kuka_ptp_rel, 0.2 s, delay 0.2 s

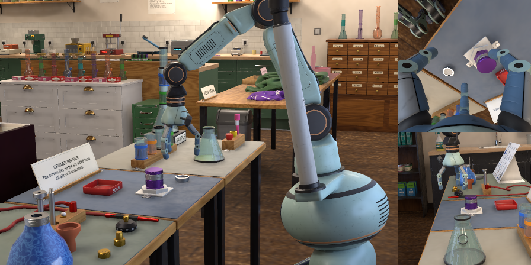R joints -34 6 114 -8 51 10, 328 223 136, 0 0 -100, 88 48 0, 103, tips 0 -63 147, 50 29 147, -50 29 147. Torso joints 144. Base. Camera -682 1743 539, 51 -84 -18, -86 -52 -1

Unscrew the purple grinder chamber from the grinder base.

PTP_REL {A1 0.20, A2 2.84, A3 -3.14, A4 0.01, A5 -0.08, A6 21.08}
GRIP(78.1)
SET_thumb({thumb_x 0.0, thumb_y 5.0, thumb_z 0.0})
SET_index({index_x -0.1, index_y 0.5, index_z 0.0})
SET_middle({middle_x 0.1, middle_y 0.5, middle_z 0.0})
